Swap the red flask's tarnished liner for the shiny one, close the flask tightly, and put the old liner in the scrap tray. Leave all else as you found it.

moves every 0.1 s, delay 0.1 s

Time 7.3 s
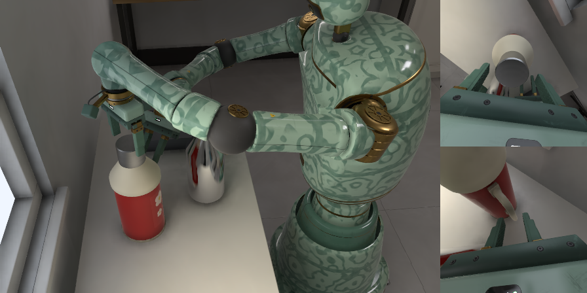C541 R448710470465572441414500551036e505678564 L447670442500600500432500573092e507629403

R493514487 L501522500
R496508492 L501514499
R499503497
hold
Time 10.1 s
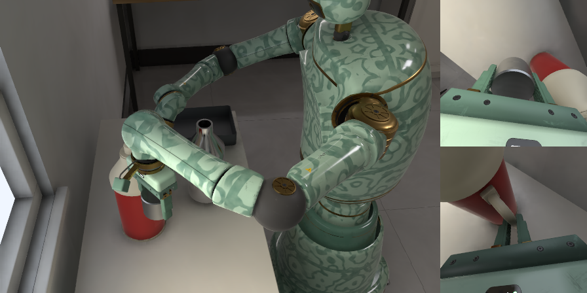C541 R446715465464572441415500552013e505680559 L464689405501600500430500571067e527642369

L495550480
L497552487499499501500
L498553492
L499554496500499501500
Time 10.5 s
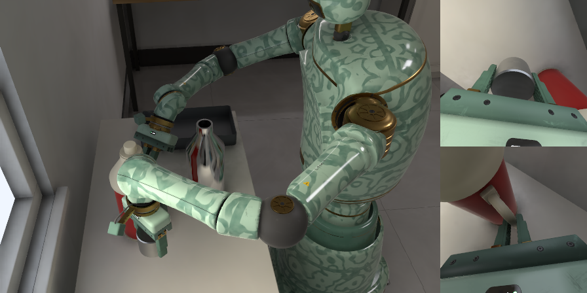C541 R446715465464572441415500552013e505680559 L461713397501600499429501570067e528652368

L501555499
L501551500
L501543501
L501532501500499500500e499520507
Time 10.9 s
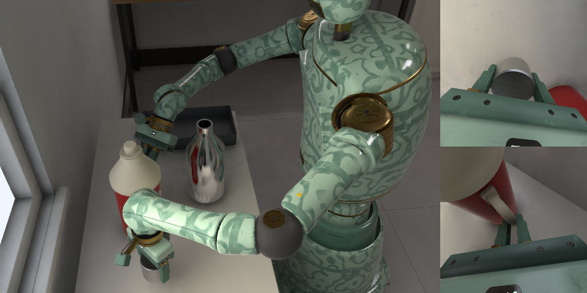C541 R446715465464572441415500552013e505680559 L461733396500600500428501570067e527662371

L501523501
L500513501
L500505501
hold
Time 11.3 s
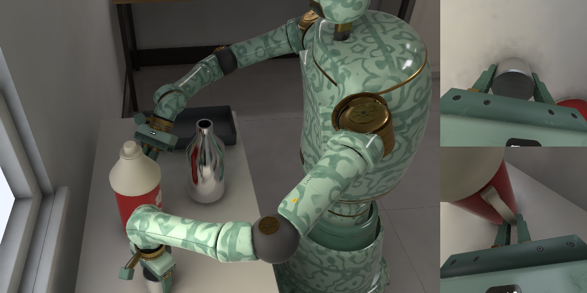C541 R446715465464572441415500552013e505679559 L461741396500600500428500569067e527666372

hold
L501502500500500500525
hold
hold
hold
